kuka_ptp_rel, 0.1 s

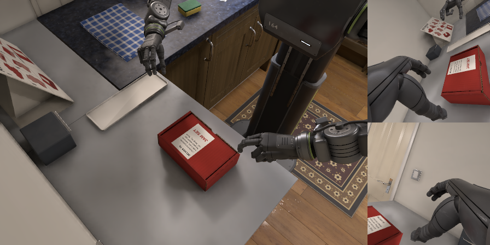R joints 3 78 -20 124 136 -5 -43, 481 -211 208, 38 65 -66, 73 23 64, 70, tips 12 -2 104, 20 81 105, 5 80 105, -9 34 55, -18 32 50. L joints 128 59 -147 117 -22 11 114, 489 160 193, 18 -29 -94, -50 80 -34, 70, tips 13 2 104, 20 -80 105, 6 -81 105, -8 -34 56, -18 -33 50. Torso joints 824. Base. Camera 886 275 841, -42 -39 -82, -70 71 2

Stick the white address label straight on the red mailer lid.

END
